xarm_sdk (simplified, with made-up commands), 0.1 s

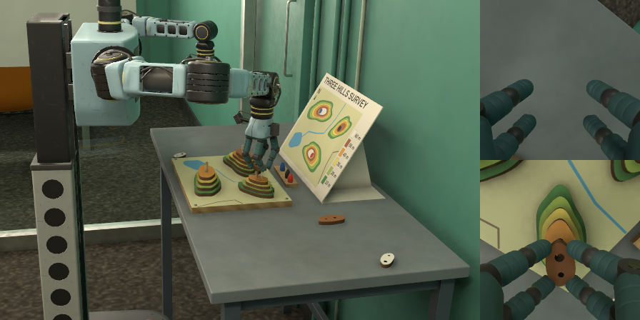R 445 -161 919, 0 1 -100, 72 69 0, 12, tips 19 -14 130, 19 13 130, -19 13 129, -19 -12 129. L 342 402 966, 0 0 -100, 78 63 0, 46, tips 19 31 131, 19 -31 131, -19 -31 131, -19 30 131. Base. Camera 163 -1782 1521, 13 93 -34, 99 -13 3
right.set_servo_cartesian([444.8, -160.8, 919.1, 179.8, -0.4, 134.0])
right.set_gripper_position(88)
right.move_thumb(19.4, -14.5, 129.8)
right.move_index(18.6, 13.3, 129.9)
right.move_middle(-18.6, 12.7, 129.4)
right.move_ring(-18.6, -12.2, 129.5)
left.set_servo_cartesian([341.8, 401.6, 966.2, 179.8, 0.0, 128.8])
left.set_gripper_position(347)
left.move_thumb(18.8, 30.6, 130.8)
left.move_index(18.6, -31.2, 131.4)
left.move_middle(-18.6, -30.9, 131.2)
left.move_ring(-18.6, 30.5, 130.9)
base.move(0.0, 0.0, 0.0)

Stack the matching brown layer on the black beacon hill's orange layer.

right.set_servo_cartesian([445.3, -160.9, 915.7, 179.4, -0.5, 130.0])
right.set_gripper_position(0)
right.move_thumb(18.9, -1.9, 125.0)
right.move_index(18.6, -6.5, 120.1)
right.move_middle(-18.6, -5.8, 120.9)
right.move_ring(-18.6, 3.9, 122.2)
left.set_gripper_position(350)
left.move_thumb(18.8, 30.7, 131.1)
left.move_middle(-18.6, -30.7, 131.2)
left.move_ring(-18.6, 31.4, 131.0)
base.move(0.0, -0.1, 0.0)
